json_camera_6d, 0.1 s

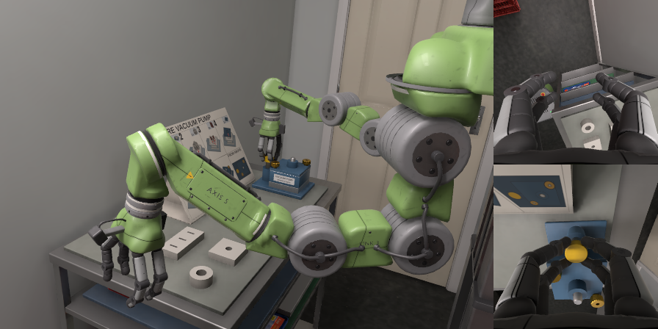R 85 -25 1545, -4 93 36, 46 -30 83, 14, tips 18 -14 146, 18 16 146, -18 16 146, -18 -14 147. L -208 210 725, -26 91 34, -71 -41 57, 59, tips 18 38 147, 18 -38 147, -18 -38 147, -18 38 147. Base. Camera 644, 5 -93 -36
{"right": {"position": [0.085, -0.025, 1.545], "rotation": [-0.885, -0.202, 0.420, 0.465, -0.303, 0.832], "gripper": 0.014, "thumb": [0.018, -0.014, 0.146], "index": [0.018, 0.016, 0.146], "middle": [-0.018, 0.016, 0.146], "ring": [-0.018, -0.014, 0.147]}, "left": {"position": [-0.208, 0.210, 0.725], "rotation": [-0.651, 0.097, -0.752, -0.714, -0.413, 0.565], "gripper": 0.059, "thumb": [0.018, 0.038, 0.147], "index": [0.018, -0.038, 0.147], "middle": [-0.018, -0.038, 0.147], "ring": [-0.018, 0.038, 0.147]}, "base": [0.000, 0.000, 0.000]}

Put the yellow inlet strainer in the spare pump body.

{"right": {"position": [0.084, -0.016, 1.548], "rotation": [-0.884, -0.203, 0.420, 0.465, -0.303, 0.832], "gripper": 0.000, "thumb": [0.019, -0.010, 0.144], "index": [0.019, 0.010, 0.145], "middle": [-0.017, 0.010, 0.145], "ring": [-0.017, -0.009, 0.145]}, "left": {"position": [-0.208, 0.210, 0.725], "rotation": [-0.652, 0.099, -0.752, -0.714, -0.413, 0.565], "gripper": 0.060, "thumb": [0.018, 0.038, 0.147], "index": [0.018, -0.038, 0.147], "middle": [-0.018, -0.038, 0.147], "ring": [-0.018, 0.038, 0.147]}, "base": [0.000, 0.000, 0.000]}
